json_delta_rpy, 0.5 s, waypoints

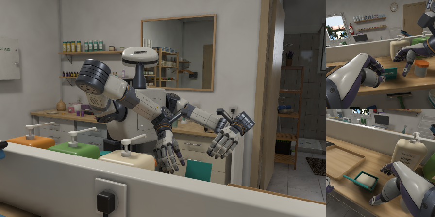R 511 -217 74, 52 10 -85, 40 -91 13, 91, tips 15 -7 124, 21 99 126, 4 101 125, -12 101 122, -28 101 104. L 566 -99 110, -30 -62 -73, -49 75 -44, 5, tips 15 -37 124, 21 -57 125, 4 -57 125, -12 -58 122, -28 -59 110. Base. Camera 1082 -895 390, -69 72 -13, 72 69 2

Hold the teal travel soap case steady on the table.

{"right": {"position": {"x": 29.8, "y": -8.3, "z": -51.4}, "rotation": {"roll": 0.4, "pitch": -0.3, "yaw": -0.5}, "grip": 0.90, "thumb": {"thumb_x": 0.0, "thumb_y": 2.8, "thumb_z": 0.1}, "index": {"index_x": 0.0, "index_y": -1.3, "index_z": 0.0}, "middle": {"middle_x": 0.0, "middle_y": -3.9, "middle_z": 0.0}, "ring": {"ring_x": 0.0, "ring_y": -3.5, "ring_z": 0.0}, "little": {"little_x": 0.0, "little_y": -2.9, "little_z": 1.4}}, "left": {"position": {"x": -0.1, "y": 0.1, "z": 0.0}, "thumb": {"thumb_x": 0.1, "thumb_y": 0.3, "thumb_z": -0.2}, "index": {"index_x": 0.4, "index_y": -0.3, "index_z": -0.2}, "middle": {"middle_x": 0.0, "middle_y": 0.2, "middle_z": -0.2}, "ring": {"ring_x": 0.0, "ring_y": -0.7, "ring_z": 0.0}, "little": {"little_x": 0.1, "little_y": 0.0, "little_z": 0.0}}, "base": {"forward": 0.1, "left": 0.1, "turn_left": 0.0}}
